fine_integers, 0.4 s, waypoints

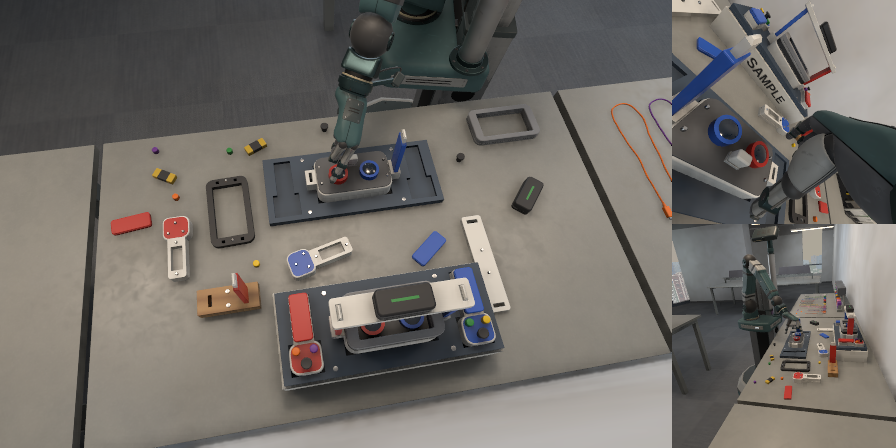R 234 443 105, 31 9 -95, 3 99 10, 69, tips 15 -10 124, 15 104 124, 6 44 74. Base. Camera 233 902 826, -1 -39 -92, -100 -5 3
23406,44315,10533,637,28270,1400,6914,1549,-1015,12359,1536,10421,12399,633,4378,7373,0,0,0

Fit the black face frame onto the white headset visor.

30597,47167,9718,7203,29779,2440,7162,1552,-1207,12308,1536,10535,12356,634,4383,7367,-14,0,-2
